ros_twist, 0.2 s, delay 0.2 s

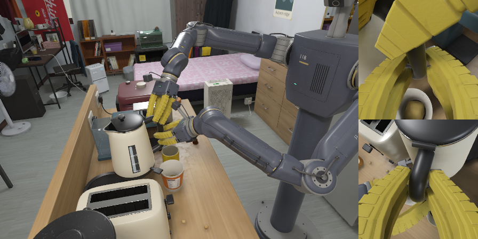R 788 -76 297, 55 38 -75, 29 -92 -26, 21. L 769 -83 223, 55 -69 -47, -77 -63 2, 18. Camera 975 605 723, -33 -79 -52, -91 41 -5

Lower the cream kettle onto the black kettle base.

right_twist: {linear: {x: 0.172, y: -0.094, z: -0.051}, angular: {x: 0.01, y: 0.01, z: 0.21}}
right_gripper: {position: 0.003}
left_twist: {linear: {x: 0.179, y: -0.098, z: -0.051}, angular: {x: 0.00, y: -0.04, z: 0.21}}
left_gripper: {position: 0.000}
